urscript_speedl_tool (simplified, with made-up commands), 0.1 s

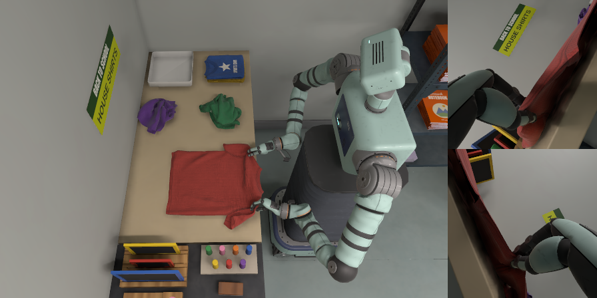R 103 1291 750, -79 62 5, -58 -70 -41, 0, tips 12 36 105, 19 42 106, 3 42 105. L 104 1293 488, -78 62 -3, 59 73 -35, 0, tips 13 -31 105, 18 -40 105, 6 -40 105. Base. Camera 2129, -1 86 52, 100 1 0

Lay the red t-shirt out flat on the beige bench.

right: speedl(in_tool([0.004, -0.054, -0.025, 0.01, 0.13, 0.37]), a=5)
right: rq_move(255)
right: set_thumb([0.000, 0.000, 0.000])
right: set_index([0.000, 0.000, 0.000])
right: set_middle([0.000, 0.000, 0.000])
left: speedl(in_tool([0.025, 0.037, -0.029, -0.04, 0.07, -0.25]), a=5)
left: rq_move(255)
left: set_thumb([0.000, 0.000, 0.000])
left: set_index([0.000, 0.000, 0.000])
left: set_middle([0.000, 0.000, 0.000])
set_base([0.000, 0.000, 0.00])
